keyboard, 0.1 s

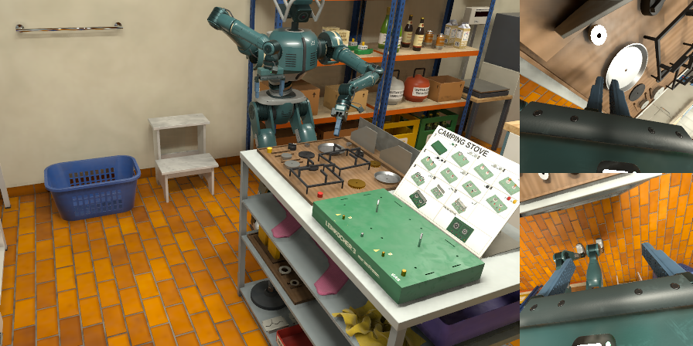R 69 626 2033, 0 100 0, -91 0 -41, 110. L 387 781 1978, -20 83 -52, -30 -55 -78, 12. Base. Camera 1662, 2 45 89, 100 -4 0

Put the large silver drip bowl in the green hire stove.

L> d1 f4 s2
